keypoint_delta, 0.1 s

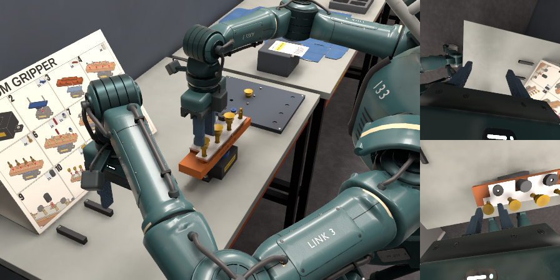R -11 561 769, 0 100 0, 46 0 89, 33. L -134 527 517, -2 100 -1, -88 -1 48, 76. Base. Camera 699, 0 60 80, 100 0 0

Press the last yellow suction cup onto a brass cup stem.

R511491535497500493503500503 L500500500 B500500500
